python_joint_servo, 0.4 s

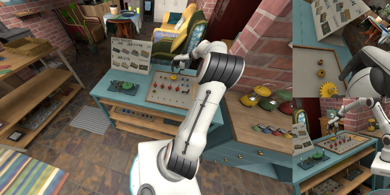R joints 27 30 80 24 64 -95, 716 -188 104, 4 3 -100, 87 50 5, 24, tips 21 35 177, 21 98 179, 9 62 106, -14 58 94, -30 55 84. Torso joints 434. Base. Head -6 51. Camera 17 148 645, 62 -6 -78, -10 -100 0
arm.servo_j([0.478, 0.517, 1.403, 0.427, 1.109, -1.653])
arm.gripper.move(0.024)
arm.move_thumb(0.021, 0.035, 0.177)
arm.move_index(0.021, 0.098, 0.179)
arm.move_middle(0.009, 0.062, 0.106)
arm.move_ring(-0.014, 0.058, 0.094)
arm.move_little(-0.030, 0.055, 0.084)
torso.move(0.434)
base.move(0.000, 0.000, 0.000)
head.move(-0.100, 0.896)

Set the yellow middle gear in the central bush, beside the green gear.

arm.servo_j([0.475, 0.516, 1.415, 0.437, 1.091, -1.659])
arm.move_middle(0.009, 0.062, 0.105)
arm.move_ring(-0.014, 0.057, 0.093)
arm.move_little(-0.030, 0.056, 0.084)
head.move(-0.101, 0.895)
